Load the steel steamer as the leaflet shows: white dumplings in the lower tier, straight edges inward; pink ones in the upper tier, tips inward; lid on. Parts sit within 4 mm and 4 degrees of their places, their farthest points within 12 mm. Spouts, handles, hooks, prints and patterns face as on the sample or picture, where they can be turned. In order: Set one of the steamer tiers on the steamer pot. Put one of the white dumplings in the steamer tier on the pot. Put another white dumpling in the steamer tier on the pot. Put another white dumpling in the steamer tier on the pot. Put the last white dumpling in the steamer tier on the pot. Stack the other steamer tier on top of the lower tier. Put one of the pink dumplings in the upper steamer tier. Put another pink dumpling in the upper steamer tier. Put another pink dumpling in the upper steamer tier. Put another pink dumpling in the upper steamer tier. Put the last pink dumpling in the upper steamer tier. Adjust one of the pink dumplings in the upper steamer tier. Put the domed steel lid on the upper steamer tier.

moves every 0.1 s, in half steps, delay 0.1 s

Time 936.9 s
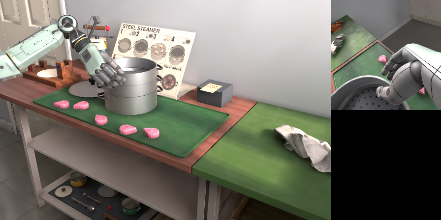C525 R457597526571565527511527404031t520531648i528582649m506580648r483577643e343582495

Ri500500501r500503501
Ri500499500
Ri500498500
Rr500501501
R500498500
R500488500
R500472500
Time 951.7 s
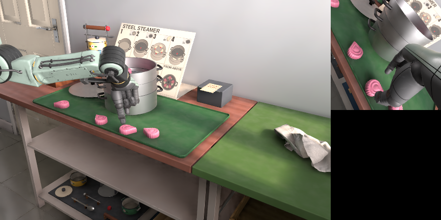C525 R464622495509600500507499600033t520520649i519592650m508553589r486548580e377570475

hold
hold
hold
R499512501t500498500i500502500
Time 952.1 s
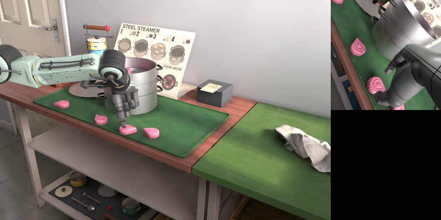C525 R464624494510600500505500600033t520520649i519592650m508553589r486548580e377570475

R499524501499500499500
R499528501
R500528500
R500526500
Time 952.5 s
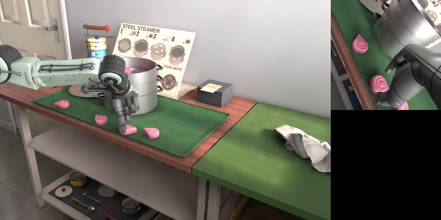C525 R464629494510599499505500600035t520519649i519594650m508553589r486548580e376570475

R500520500
R500510500
hold
hold
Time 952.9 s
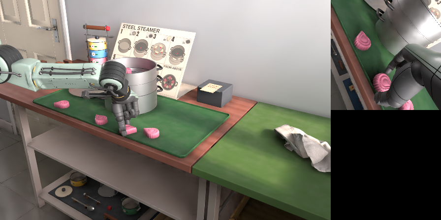C525 R464633494510599499505500600036t520519649i519594650m508553589r486548580e376570475

Rt500502500i500498500
Rt500505500i500495500
hold
Rt499500500i500495500
R499502501i500495500
Ri500495500
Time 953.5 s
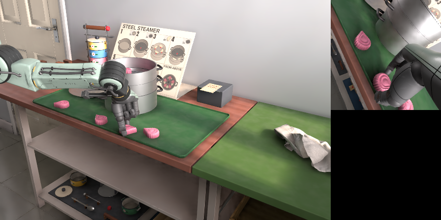C525 R464633494511599499505500600032t520520649i520589650m508553589r486548580e376570475

Ri500495500
Ri500495500
Rt500501500i500495500
Ri500499500
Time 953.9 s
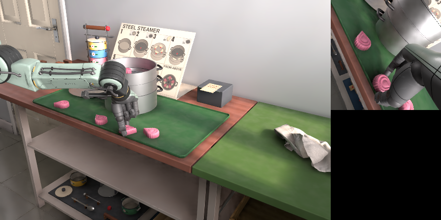C525 R464633494511599499505500600030t519519649i520584650m508553589r486548580e376570475

Rt501505499i501496499m500500499r500500499
Rt501509499i501493498m500500496r500500496
hold
Rt500510499i501493499m500500496r500500496
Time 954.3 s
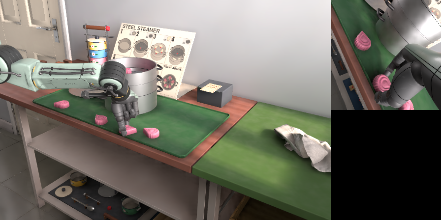C525 R464633494511599499505500600028t520520649i520582650m508553588r486548579e376570475

Ri501494499m500500496r500500497
Rt500509499m500500496r500500497
Rm500500496r500501497
Rm500500496r500501497
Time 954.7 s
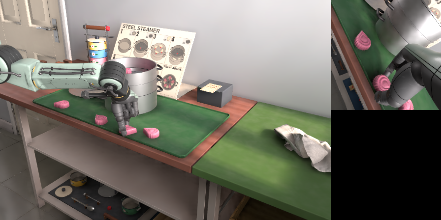C525 R464633494511599499506500600027t520520649i520580650m508553583r486548574e376570475

Rm500500496r500501497
Rm500500497r500501497
Rm500501497r500501497
hold
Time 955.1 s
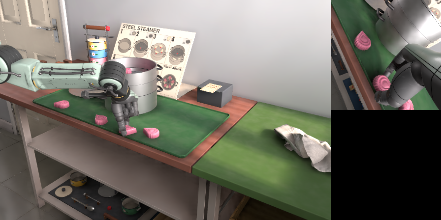C525 R464633494511599499506500600026t520521649i520579649m509553578r486550571e376570475

Rr500501498
Rr500501499
Rr500501499
hold
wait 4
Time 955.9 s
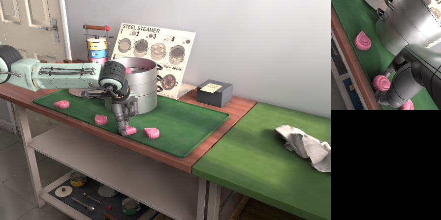C525 R464633494511599499506500600026t520521649i521578649m509554576r486552567e376570475

hold
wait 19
R500498503
R500482503
R500462506
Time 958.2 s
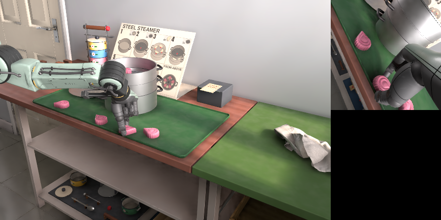C525 R464632494510599499506500600025t520522649i521578649m509554576r486552567e376570475

R497436511500498500500i500495499
R493418520t500503500i500497500m500500502r500499502
R492408524500496500500t500502500m500499504r500499503
R493406525t500503500r500499504
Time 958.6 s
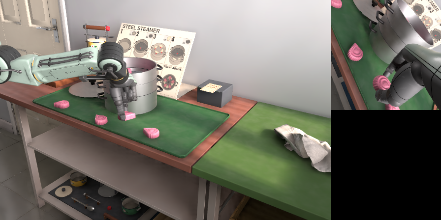C525 R463617497511599499504500600023t520524648i520579650m509554577r486551568e375571476

R493404528501496501500t501504500i501495499
R490406533501496501500t501505500r500500501
R488416546t501506499i501494498m500500499r500500499
R483426561500496500500m500501498r500501498
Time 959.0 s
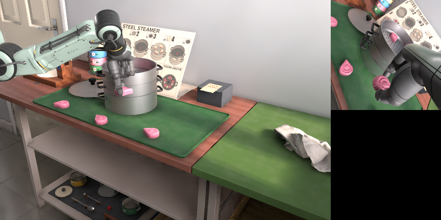C525 R461596504511599500502500600022t520524649i521578650m509553579r486550571e378569478

R478446577t500506499m500501497r500501497
R475468588501496501500t500508499i501493499
R471486593501496501500
R470498595501496501500t500506499
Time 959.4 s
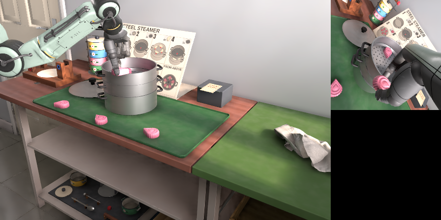C525 R456586519511599500499501600022t520525649i521578649m509554577r486551568e379569485

R471512593500496500500t500505499i500494499m500500501r500500501
R472524591500496500500t500504499i500495499m500499502r500499502
R475534582t501505500
R478538568503498500500t501506499i501494498
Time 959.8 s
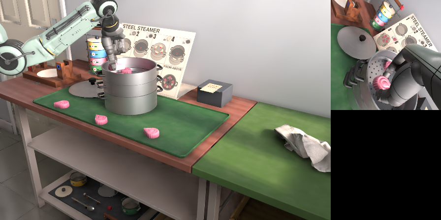C525 R450589540511599499496501600021t520525648i521577650m509554577r486551569e375570494

R485534549t501507499i501493498m500501500r500500499
R492524529501498499500m500501499r500501498
R495514513m500501498
Rt500504499i500496499m500500499
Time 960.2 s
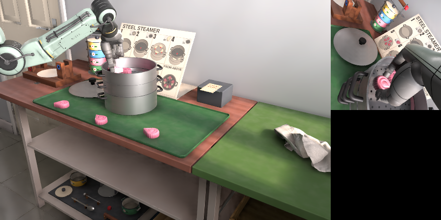C525 R446596552511599500495501600021t520526649i521577649m509554578r486551568e372572497

Rt500502500i500497500m500499502r500499502
Rm499499503r500499503
R500502500t500503500m499499504r500499504
R501514501t500505500i500495499
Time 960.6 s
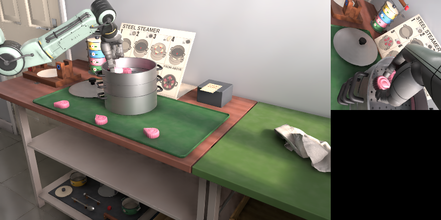C525 R446597553511599500495500600021t520525649i520577650m508553579r486550570e371572497

R501528504
R501530504
R500524503
R500512500
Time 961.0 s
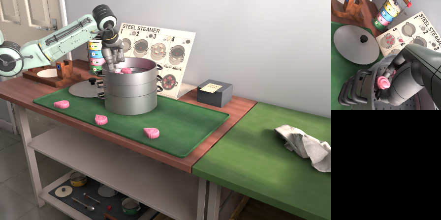C525 R446602553511599500495500600021t520525649i520577650m508552581r486550572e370572497

R500504500
hold
Rt501505499i501494498m500500501
Rt501504499i501495499
Rt500501500i500498500m500501500
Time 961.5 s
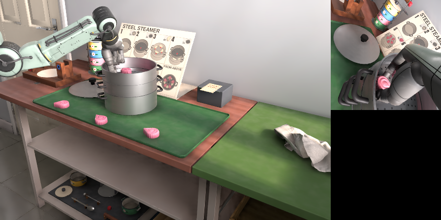C525 R446603553511599500495500600020t520525649i520577650m508552581r486550572e370573497

Rt500499500i500501500m500500499
hold
Rt500499500i500501500
Rt500499500i500501500
Rt500497500i499503500
Rt500493500i498509500m500500503r500499502
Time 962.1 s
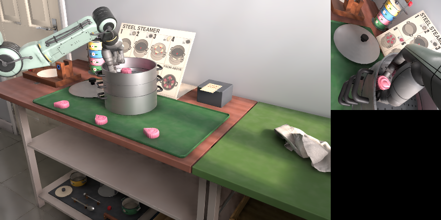C525 R446603553511599500495500600024t520523649i521580650m508552580r486550572e370573497

Rt500492500i499513500r500499505
Rt500496500i500510500r500499506
Rt500500499m500500503
Rt500502500i500501500m500500506r500499503
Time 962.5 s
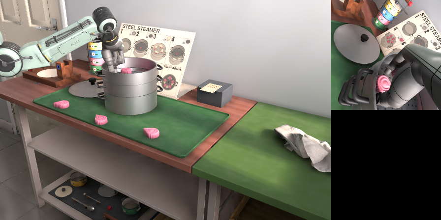C525 R446603553511599500495500600036t519516649i519591650m508552583r486549577e369573497

Rt500503500
hold
hold
R500500497m500500501
hold
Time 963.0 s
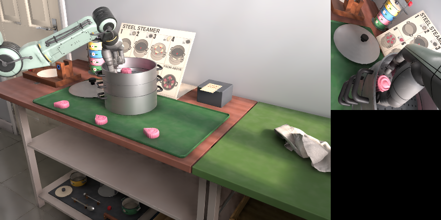C525 R446603553511599500495500600034t520520649i520592650m508552589r486548580e369573497

R499500496
R499496496
R500480497
R499462499500498500500
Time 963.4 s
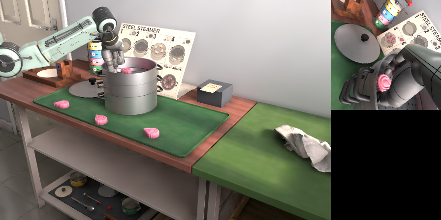C525 R446603552511599500495500600033t520520649i520593650m508552590r486548580e369573497

R492440500499496499500
R480426499500494497500
R448444496500492497500
R414474492500490497500
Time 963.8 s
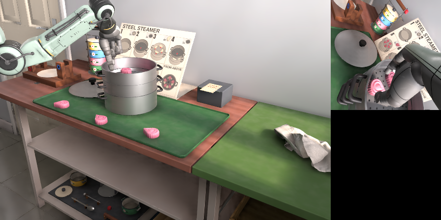C525 R445593552512599500493501600033t519520649i520593650m508552590r486548580e372572498

R400500491500490497500
R400516491500490497500
R404534493501490499500
R413552493500490500500
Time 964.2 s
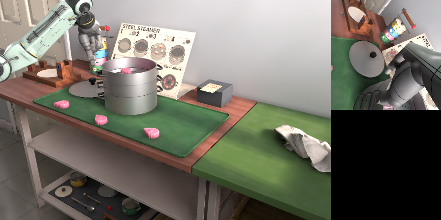C525 R427588550516599502486500599033t519520649i520593650m508552590r486548580e358578494

R423566492500490500500
R431576492501490499500
R437580493500492497500
R441582494500492497500
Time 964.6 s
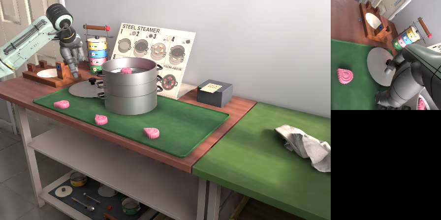C525 R407602549517598504477500597033t519520649i520593650m508552590r486548580e338583488

R445580496501492499500
R452570495501492499500
R465552497500494497500
R476534497
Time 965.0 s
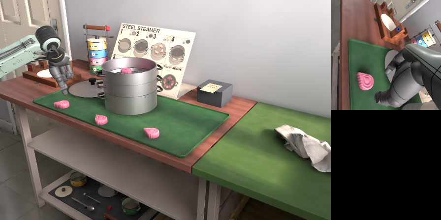C525 R395619548519598505471500596033t519520649i520593650m508552590r486548580e323585481

R489516499501498499500
R497504500
hold
hold
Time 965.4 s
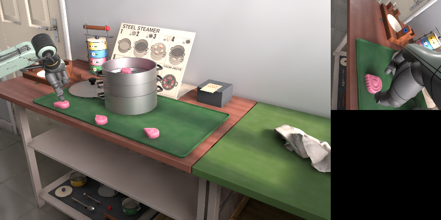C525 R391624547520598506470500595033t519520649i520593650m508552590r486548580e319584479

R500512500500502500500t500499500i500501500
R500524500t500498500
R500528500
R501528501t500499500i500501500
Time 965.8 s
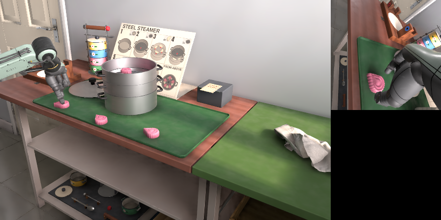C525 R391628547520598506471500596035t519519649i520593650m508552590r486548580e318584479

R500526500
R500520500
R500510500
hold
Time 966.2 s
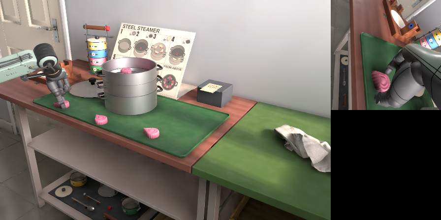C525 R392633547520598506470500596036t519518649i520594650m508552590r486548580e317584479

hold
Rt500504500i500496500
Rt500506500i500494500
hold
Rt500505500i500494500
Rt500504500i500494500
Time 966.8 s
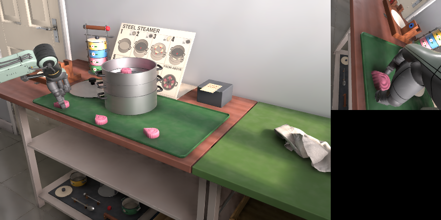C525 R392633547520598506470500596028t519523649i520589650m508552590r486548580e317584479

Rt500504500i500494500
Rt500500499i500498500
Rt500504499i500495499m500500499r500500499
Rt500508498i501492498m500499496r500500496
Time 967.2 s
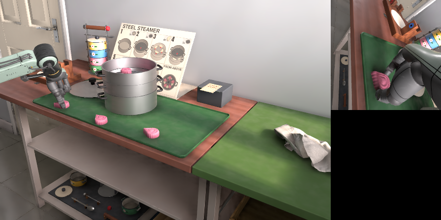C525 R392633547520598506470500596024t520525649i520585651m508552590r486548580e317584479

hold
R501490499501502501500t501509499i501492499m500500496r500500496
R503470500t501508499m500500496r500500497
R513448499500506500500i501493499m500500496r500500497
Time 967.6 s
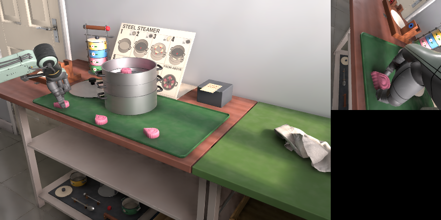C525 R392632547520598506471500596022t519526648i520583650m508551586r486548576e317584479

R528426499500512500500m500500496r500501497
R540412499499516501500m500500496r500501497
R544408501499518501500
R547408501500518500500t500508499i501492498m500500497r500501497
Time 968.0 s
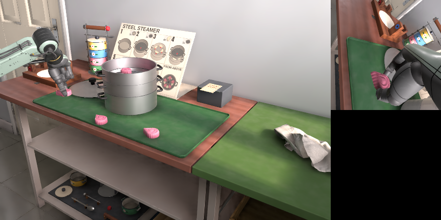C525 R397616547520598505479499598020t520528648i520583650m508552580r486549572e323585481

R552410498500520500500
R562416497499520501500m500501498r500501498
R572426499499520501500
R584440500500520500500m500502499r500502499
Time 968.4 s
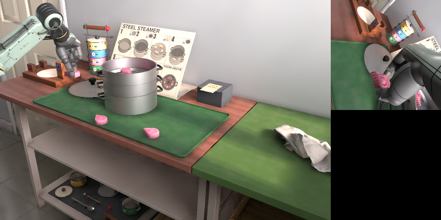C525 R407599547520598502492499600019t520528648i520582650m508552578r486550569e337584487

R592452497499520499500
R598466498499518499500
R601480498500518500500
R602496496501520499500
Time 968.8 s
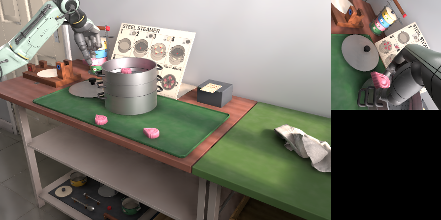C525 R426586546520598498507500600019t520529648i520581650m508554576r486552568e355579493

R603510498500520497500
R602524496500520497500
R601532498500520497500
R595536498500518497500
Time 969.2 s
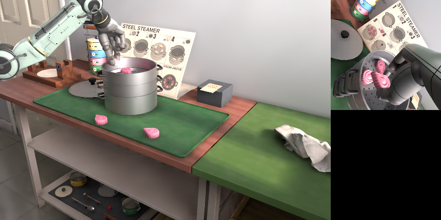C525 R450586546519598496522500598019t519529648i520581649m508554576r486552568e369573495

R589536497500518497500
R574532498499516496500
R551524500500510497500
R527514500500504497500
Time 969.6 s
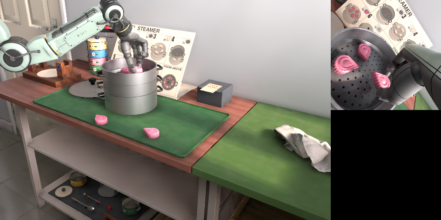C525 R470594545518598493536501593019t519529648i520581649m508554576r486552568e378568497

R508506500
R500502500500500497500
hold
hold
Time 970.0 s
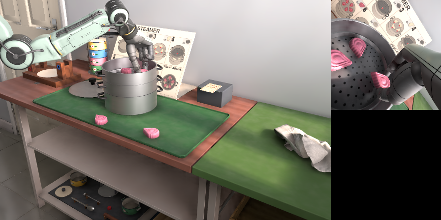C525 R476596545519598492539500592019t519529648i520581649m508554576r486552568e380567497

R500516503
R500532503t502507499m500500499
R499532501
R499524501
